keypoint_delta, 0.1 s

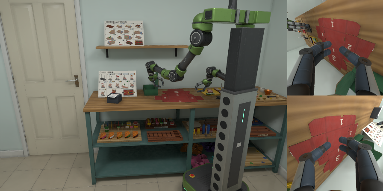R 540 542 1919, -71 69 14, -71 -70 -10, 20, tips 0 -19 145, 12 18 146, -12 18 146. L 173 491 1932, 71 70 10, -70 70 14, 19, tips 0 19 145, 12 -17 147, -12 -18 147. Base. Camera 1542, 0 30 95, 100 1 0

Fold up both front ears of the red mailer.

R502521496503504502497498501t500500500i500500500m500500500 L500523498497503501504497500t500500501i500500500m500500500 B500500500
